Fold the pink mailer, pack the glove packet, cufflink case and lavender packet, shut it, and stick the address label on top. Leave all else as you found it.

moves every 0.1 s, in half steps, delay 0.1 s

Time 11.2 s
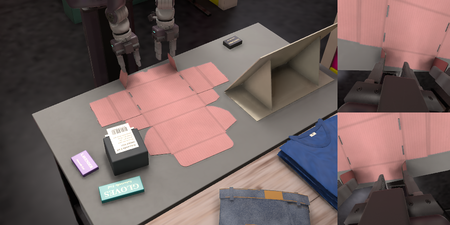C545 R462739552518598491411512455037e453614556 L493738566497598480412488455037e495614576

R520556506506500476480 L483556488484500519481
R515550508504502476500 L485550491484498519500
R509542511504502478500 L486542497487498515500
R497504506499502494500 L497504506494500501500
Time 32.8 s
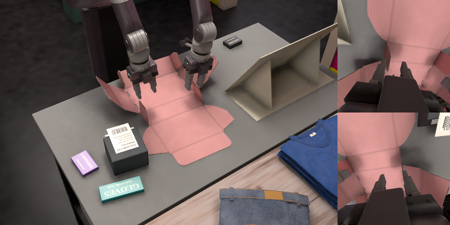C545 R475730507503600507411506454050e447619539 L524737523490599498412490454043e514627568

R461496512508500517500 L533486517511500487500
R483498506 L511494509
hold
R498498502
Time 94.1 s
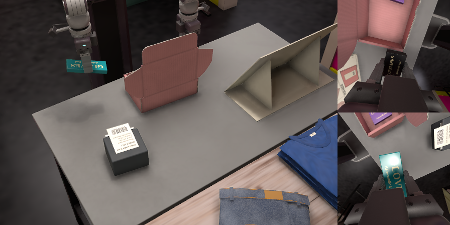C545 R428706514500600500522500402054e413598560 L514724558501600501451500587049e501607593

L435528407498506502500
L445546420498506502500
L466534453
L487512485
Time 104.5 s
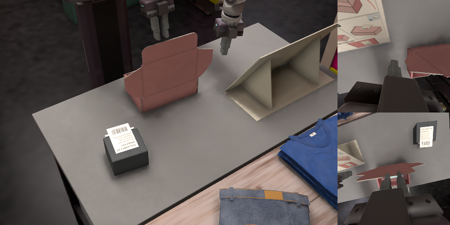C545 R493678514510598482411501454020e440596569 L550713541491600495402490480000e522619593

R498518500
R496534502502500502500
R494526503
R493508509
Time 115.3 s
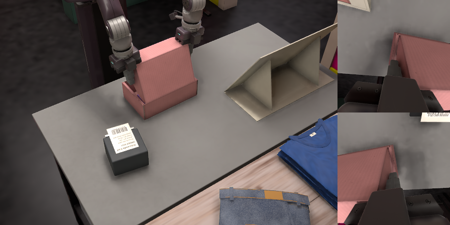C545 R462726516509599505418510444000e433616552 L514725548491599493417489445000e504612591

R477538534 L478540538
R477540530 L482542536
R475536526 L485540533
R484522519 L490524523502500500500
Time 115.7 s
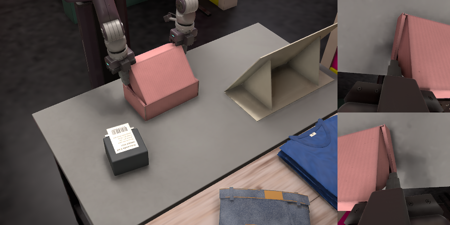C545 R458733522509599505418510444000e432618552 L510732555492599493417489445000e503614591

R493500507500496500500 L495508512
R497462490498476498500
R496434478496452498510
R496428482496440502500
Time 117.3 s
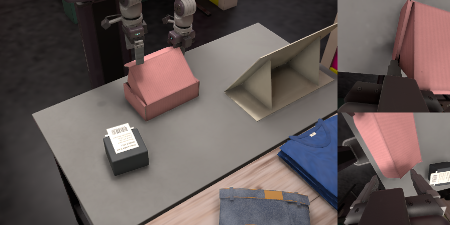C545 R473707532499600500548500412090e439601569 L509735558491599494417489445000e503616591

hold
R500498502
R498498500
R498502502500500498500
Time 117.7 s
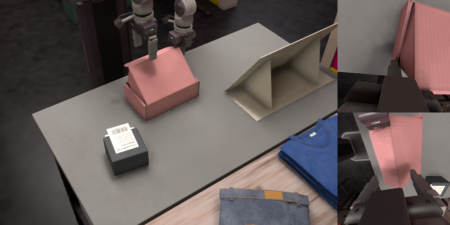C545 R477707535499600500556500417090e441601570 L509735558491599494417489445000e503616591

R500524500
R500546500
R500556500 L500500502
R500552500 L500498500
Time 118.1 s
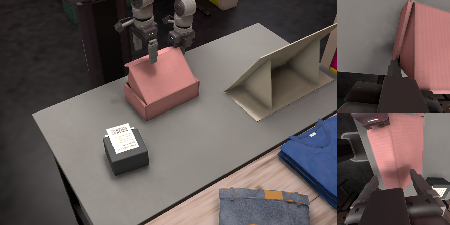C545 R477714535500600500556500417090e443607567 L509735558491599494417489445000e503616591

R500542498 L502490498
R503530494 L505482494
R502514496 L509486485
R500506500 L515496473
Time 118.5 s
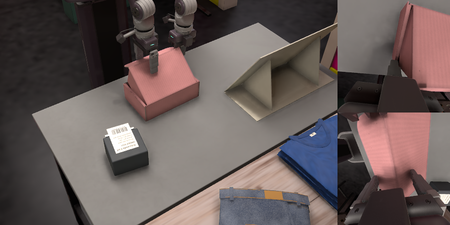C545 R478722534500600500556500417090e445612565 L510733557491599494417489445000e503614591

L522502462
L524504460
L519506468
L510510479
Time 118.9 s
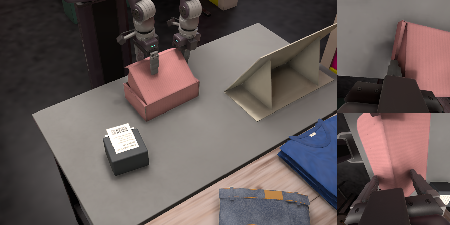C545 R478723534500600500556500417090e445612565 L514734550491599494417489445000e505618589

L505518490
R498500502 L503522494
R502506496 L500514498
R507514489
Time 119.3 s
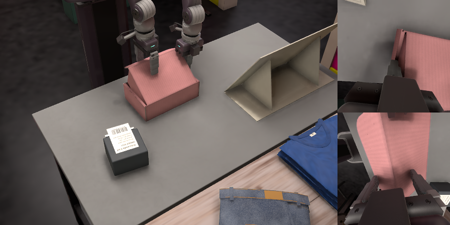C545 R478723534500600500556499417091e445612565 L516737547491599494417489445000e506622587

R512518481 L500510500
R512518479
R512516481
R512516483
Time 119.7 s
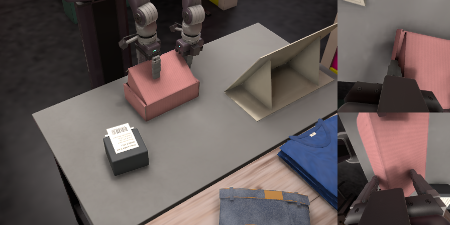C545 R480726531500600500556500417090e446617563 L516737547491599494417489445000e506623587

R510516483
R509516485
R507512491
R502508498
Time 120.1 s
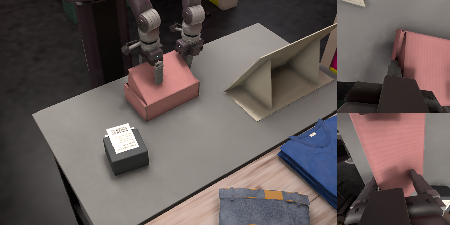C545 R482729527500600500556500417091e448621561 L516737546491599493417489445000e506623587

R495512510
R488518519
R488518517502500500500
R490512517
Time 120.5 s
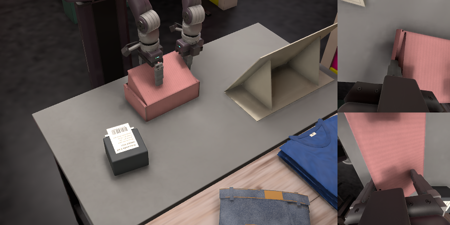C545 R481731528501600498556498417092e448622561 L516737546491599494417489445000e506623587

R486508523
R479506530
R481508526
R486512521
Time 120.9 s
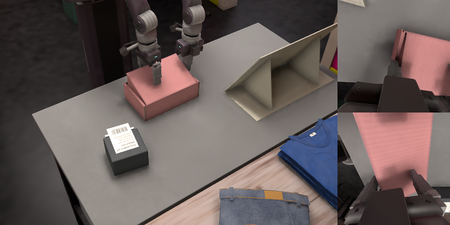C545 R479733532501600499556498417091e447620562 L516737546491599494417489445000e506623587

R491520513
R493528509
R495522508
R495508506 L500506504
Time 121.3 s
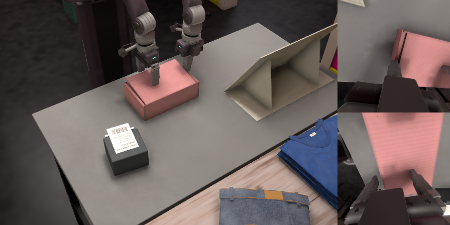C545 R478736533501600499556499417091e448622562 L516737546491599494417489445000e507623587

R493484505 L502488504
R492462503 L503466506
R494446499 L503448506
R492448501 L501448508
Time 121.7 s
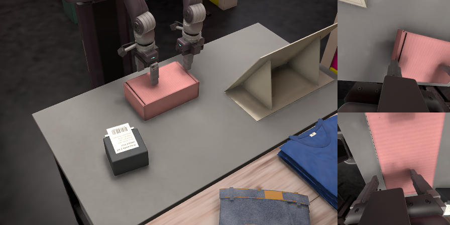C545 R477732533501600500556500417090e446617563 L517732547491599494417489445000e506617589

R494468501 L500468504
hold
hold
hold
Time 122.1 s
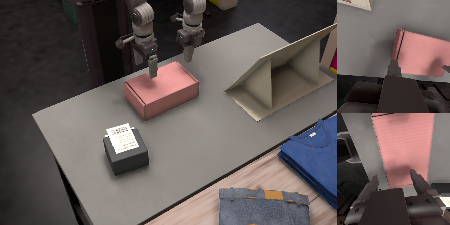C545 R477726533500600500556500417090e445615564 L517727547491599494417489445000e506614590

hold
hold
R498498504
R498498504 L498498502
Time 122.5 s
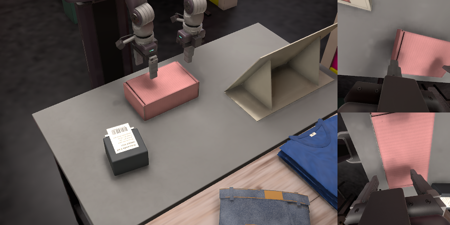C545 R477726533500600500556500417090e445614564 L517727547491599494417489445000e506614590

R498498502
L498498502
hold
hold
R478480462478508480500 L533500535502500496523
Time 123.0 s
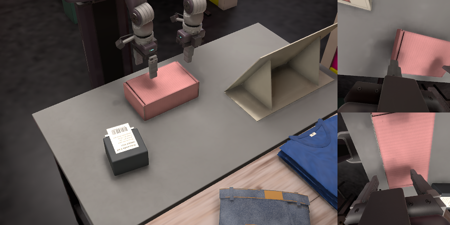C545 R477726533500600500556500417090e445614564 L517727547491599494417489445000e506614590

R457460420455514462491 L570502569505500494540
R447460402446516457500e426470501 L581502582505500492540e529496517
R444474394442516460481 L582504584505500492539e549492531
R442490388439516466500 L585504582505500492500
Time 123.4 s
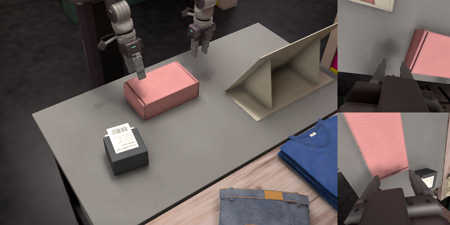C545 R467720514527589464540455420070e431608564 L533728563496600497417495444069e515612597

R439502382437516470488 L581502574505500492500
R442526390434516474500 L548502547505500494500
R445544400432514475479 L516500518
R452560415430512477500
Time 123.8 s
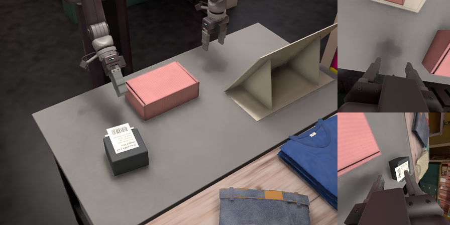C545 R457724492536561429522421443043e425620557 L544729573499600499417499444070e522611602

R460564436433510482500 L498498502
R473542469455508490500
Re485560527 Le500502496
R498498504
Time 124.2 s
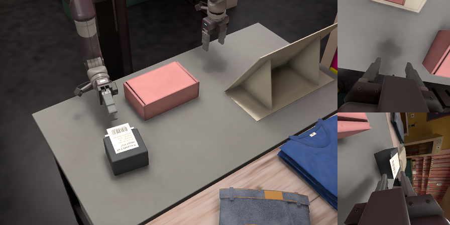C545 R450734481536527411510404475037e422651550 L544729573500600500417500444070e522611602

hold
hold
hold
hold
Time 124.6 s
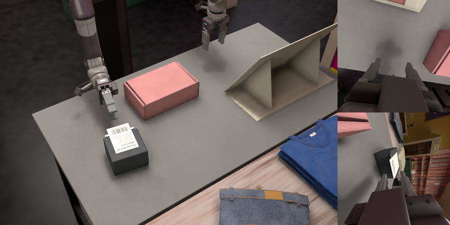C545 R450734481536526410510403476037e421654554 L544729573500600500417500444070e522611602

R500498500 L500498500
R500498500 L500498500
hold
hold
R503504488
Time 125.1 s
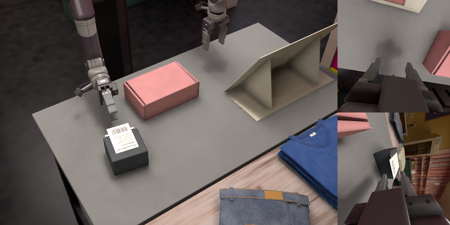C545 R451734481536526410510403476037e421654554 L544729573500600500417500444070e522611602

R508506475500498500496
R509508469
R509508469500500500497
R511508471
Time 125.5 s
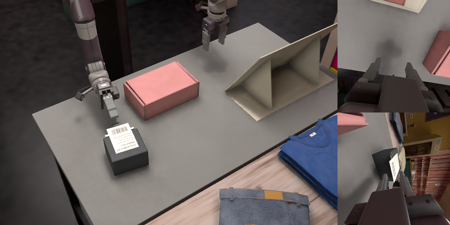C545 R452736476537526411510403476033e421657552 L544729573500600500417500444070e522611602

R510506475
R506502484
hold
hold
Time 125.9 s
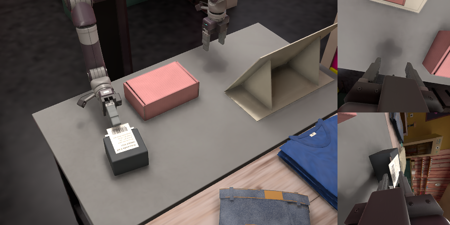C545 R454738470536526410510403476030e422660551 L544729573500600500417500444070e522611602

R500498504500498500496
R500498502
hold
hold
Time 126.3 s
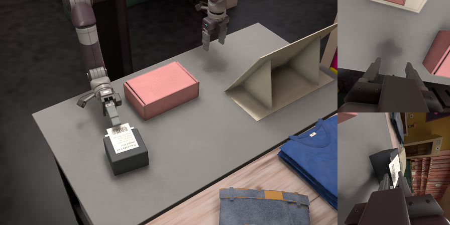C545 R454737470537526411510403476026e421660551 L544729573500600500417500444070e522611602

R500498502500500500474
hold
hold
R498506504
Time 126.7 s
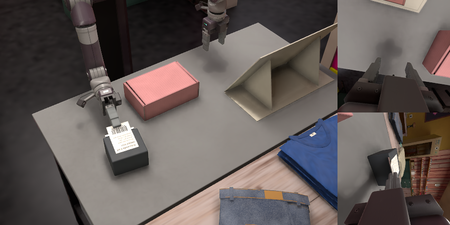C545 R454736470537525411509403477000e421660550 L544729573500600500417500444070e522611602

hold
hold
hold
hold
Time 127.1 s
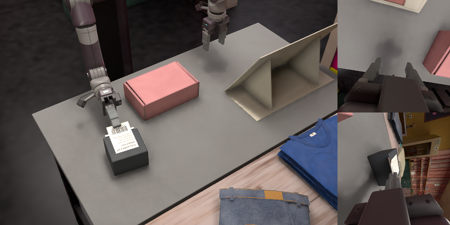C545 R454736470537525410509403477000e421660551 L544729573500600500417500444070e522611602

R498504504
R498494504
R498480504
R498462504
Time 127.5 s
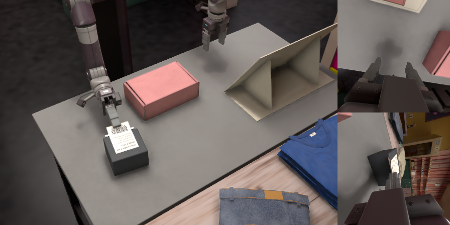C545 R454736470537526411510403476000e421660551 L544729573500600500417500444070e522611602

R498456504500500500500
R500448504
R500450502
R500468500
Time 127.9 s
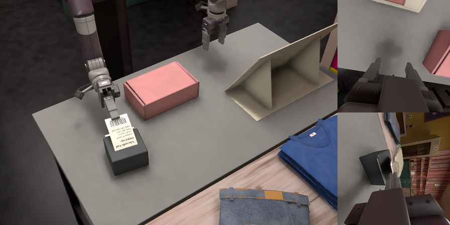C545 R454725471537526411510403476000e421648551 L544729573500600500417500444070e522611602

hold
hold
hold
hold
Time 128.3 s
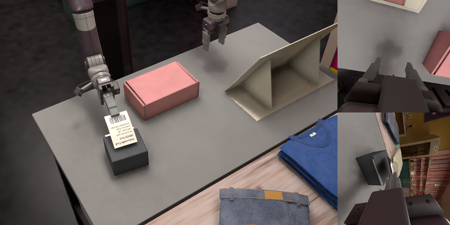C545 R454724470537526411510403476000e421647551 L544729573500600500417500444070e522611602

hold
hold
R500496502
hold
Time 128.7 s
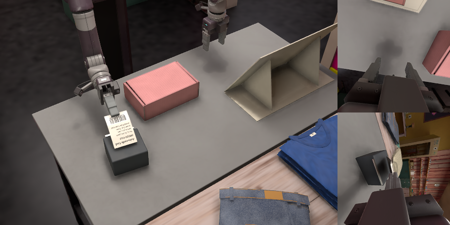C545 R454724470537526411510403476000e421647551 L544729573500600500417500444070e522611602

hold
hold
R519492550502496500500
R539486598504492502500
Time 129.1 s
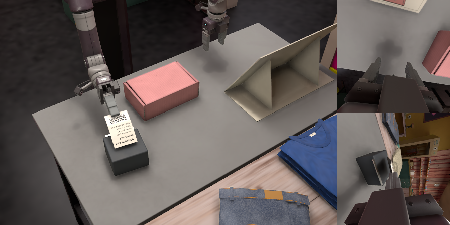C545 R456723474538527411510404475000e422645553 L544729573500600500417500444070e522611602

R549484617502492502500
R551490617502490500500
R549496615504490502500
R549498615504490502500
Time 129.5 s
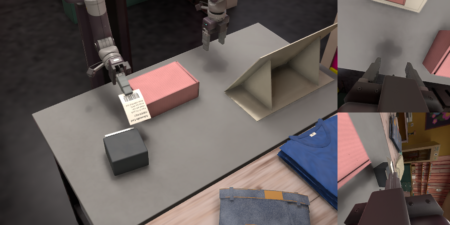C545 R466721499543530415514405474000e431637564 L544729573500600500417500444070e522611602

R551500617504488500500
R551500617504488500500
R549498617504490502500
R544498611504490502500
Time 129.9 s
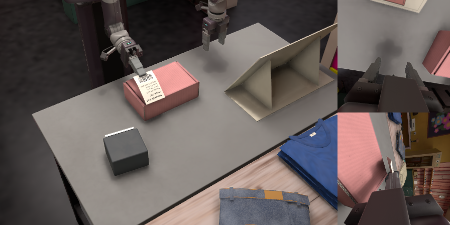C545 R477721524549533419517406472000e440634578 L544729573500600500417500444070e522611601

R528498569
R510500525
hold
hold
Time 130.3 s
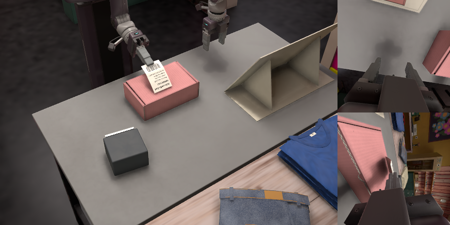C545 R481721533551534421518406471000e444633584 L544729573500600500417500444070e522611601

hold
hold
R498512504506500503500
R496528504511500507500
